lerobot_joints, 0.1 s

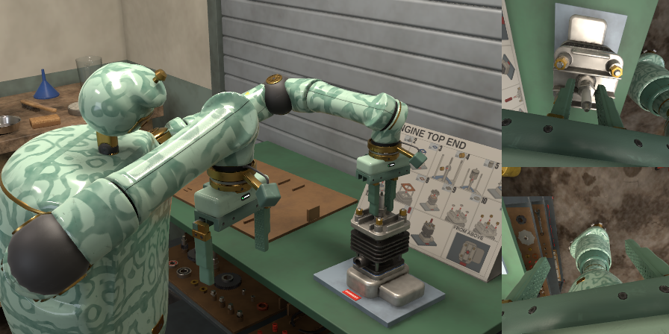R joints 144 49 -99 108 -103 133 -142, 400 -231 345, 0 0 -100, -44 -90 0, 110. L joints 125 37 -112 75 146 -108 23, 582 268 209, 0 -1 -100, -71 -70 0, 31. Torso joints 279. Base. Camera 647 -1036 833, -24 89 -38, 97 25 -3
{"right_j1.pos": 144.4, "right_j2.pos": 49.2, "right_j3.pos": -98.5, "right_j4.pos": 107.6, "right_j5.pos": -103.4, "right_j6.pos": 133.0, "right_j7.pos": -141.9, "right_grip.pos": 100, "left_j1.pos": 125.1, "left_j2.pos": 37.1, "left_j3.pos": -112.0, "left_j4.pos": 75.1, "left_j5.pos": 145.5, "left_j6.pos": -108.0, "left_j7.pos": 23.2, "left_grip.pos": 28, "t1.pos": 278.7, "forward.pos": 0.0, "left.pos": 0.0, "turn_left.pos": 0.0}

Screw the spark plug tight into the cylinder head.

{"right_j1.pos": 144.4, "right_j2.pos": 49.2, "right_j3.pos": -98.5, "right_j4.pos": 107.5, "right_j5.pos": -103.4, "right_j6.pos": 133.1, "right_j7.pos": -141.9, "right_grip.pos": 100, "left_j1.pos": 128.9, "left_j2.pos": 35.5, "left_j3.pos": -119.0, "left_j4.pos": 75.0, "left_j5.pos": 147.9, "left_j6.pos": -103.7, "left_j7.pos": 50.3, "left_grip.pos": 28, "t1.pos": 278.6, "forward.pos": 0.0, "left.pos": -0.1, "turn_left.pos": 0.0}
